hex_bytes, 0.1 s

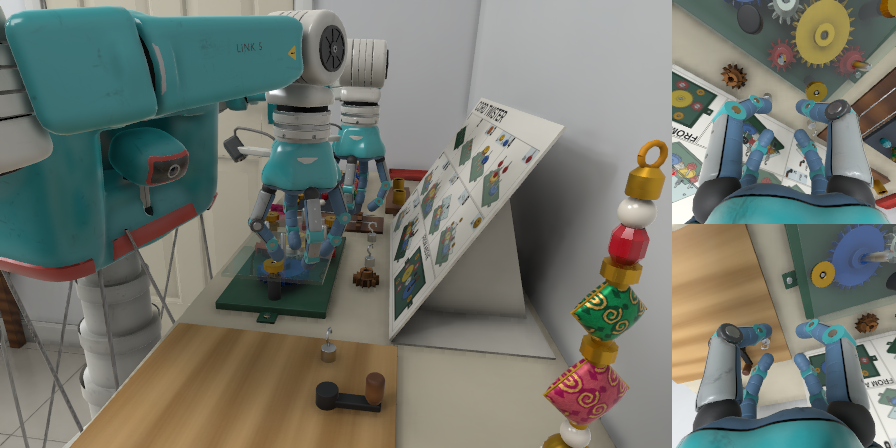R -34 199 461, 0 100 0, 94 0 35, 39, tips 0 -26 123, 26 0 123, 0 26 123, -27 0 123. L 39 210 687, 0 100 0, -96 0 29, 40, tips 0 26 123, 27 0 123, 0 -27 123, -27 0 123. Base. Camera 314, 1 34 94, 100 -3 0

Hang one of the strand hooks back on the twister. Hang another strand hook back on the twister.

7917F48047F281056AB048008008008008008008008008008008008008387AC81681F7FB597AFB800800800800800800800800800800800800800800800
